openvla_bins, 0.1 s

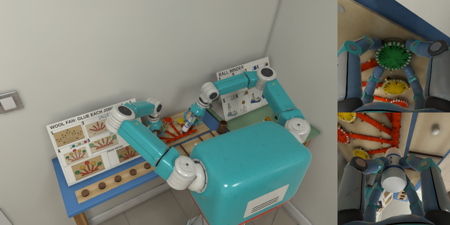R 111 51 1342, -42 72 55, -16 54 -83, 26, tips 0 -20 123, 20 0 123, 0 20 123, -20 0 123. L -80 128 1391, -2 75 66, -98 12 -17, 51, tips 0 32 123, 32 0 123, 0 -32 123, -32 0 123. Base. Camera 1834, 2 -76 -65

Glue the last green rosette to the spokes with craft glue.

128 131 131 126 126 127 24 128 128 128 128 128 128 128 128 128 128 128 128 128 128 128 128 128 128 98 128 128 128 129 127 128 128 127 128 127 127 128 128 128 128
